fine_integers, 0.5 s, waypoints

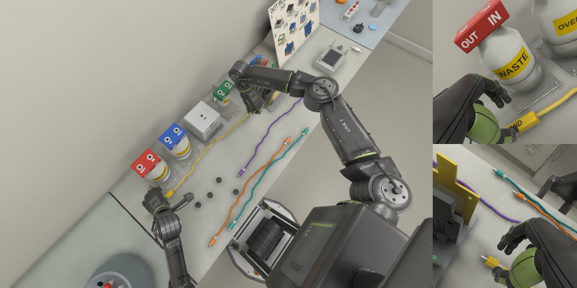R 512 -386 869, 14 -11 -98, -99 5 -15, 27, tips 15 26 124, 24 67 125, 7 68 125, -10 41 66, -22 39 59. L 538 176 865, 13 -4 -99, -99 6 -13, 38, tips 15 -20 125, 24 -73 125, 6 -74 125, -10 -41 66, -21 -39 60. Base. Camera 316 78 1670, 24 -25 -94, -76 -65 -2
51170,-38560,86873,-21302,22516,-2742,2659,1507,2597,12402,2382,6735,12544,650,6777,12541,-974,4057,6590,-2162,3883,5944,53806,17611,86550,-21046,22363,-1783,3825,1493,-2023,12463,2377,-7341,12510,627,-7354,12491,-977,-4050,6632,-2104,-3856,5978,0,0,0

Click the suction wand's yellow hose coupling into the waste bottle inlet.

51166,-38224,85488,-21343,22470,-2728,2676,1511,2506,12447,2384,6731,12546,650,6793,12547,-977,4064,6655,-2146,3884,5940,53817,17696,85255,-21045,22361,-1787,3789,1513,-2030,12495,2375,-7303,12483,599,-7386,12484,-983,-4069,6628,-2080,-3852,5978,10,7,1
